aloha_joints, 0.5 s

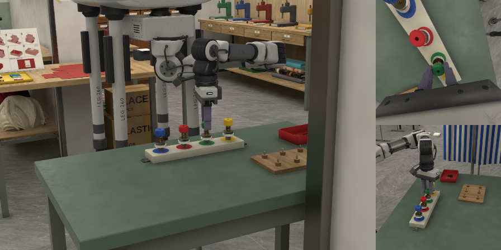R joints -53 95 76 127 77 98 35, 605 -73 82, 0 0 -100, -94 35 0, 26. Torso joints 575. Base. Camera 1895 -846 500, -84 46 -27, 49 87 -3
[-0.919, 1.666, 1.323, 2.215, 1.344, 1.707, 0.603, 0.24, 0.575, 0.000, 0.000, 0.000]

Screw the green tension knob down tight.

[-0.922, 1.673, 1.327, 2.224, 1.348, 1.697, 1.733, 0.14, 0.576, 0.000, 0.000, 0.000]
